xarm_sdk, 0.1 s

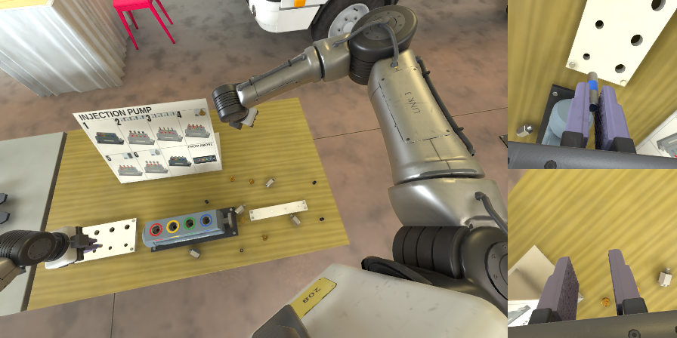R 553 -240 267, 24 -42 -87, -86 -50 0, 33. L 496 395 164, 1 0 -100, 97 -23 1, 10. Base. Camera 207 -32 786, 31 -21 -93, -57 -82 0
right.set_servo_cartesian([552.9, -240.2, 266.6, 180.0, -29.0, -59.7])
right.set_gripper_position(294)
left.set_servo_cartesian([496.0, 394.7, 164.3, 179.6, -0.2, 76.9])
left.set_gripper_position(88)
base.move(0.0, 0.0, 0.0)

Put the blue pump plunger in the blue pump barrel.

right.set_servo_cartesian([552.8, -240.3, 267.3, 180.0, -29.0, -59.7])
left.set_servo_cartesian([479.8, 352.9, 196.4, 179.8, 0.0, 76.9])
left.set_gripper_position(2)
base.move(-0.2, 0.1, 0.0)
